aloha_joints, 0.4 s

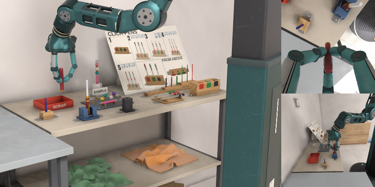R joints -15 19 81 -23 -66 -144, 540 79 163, 0 0 -100, -95 32 0, 8, tips 0 -13 151, 11 6 152, -11 6 152. Torso joints 823. Base. Camera -514 1266 504, 51 -82 -24, -85 -53 0
[-0.253, 0.325, 1.411, -0.395, -1.153, -2.512, 0.06, 0.000, -0.013, 0.151, 0.011, 0.006, 0.152, -0.011, 0.006, 0.152, 0.823, 0.000, 0.000, 0.000]

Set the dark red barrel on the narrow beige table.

[-0.254, 0.323, 1.412, -0.396, -1.153, -2.512, 0.00, 0.000, -0.002, 0.146, 0.000, -0.003, 0.145, 0.000, -0.004, 0.145, 0.781, 0.000, 0.000, 0.000]
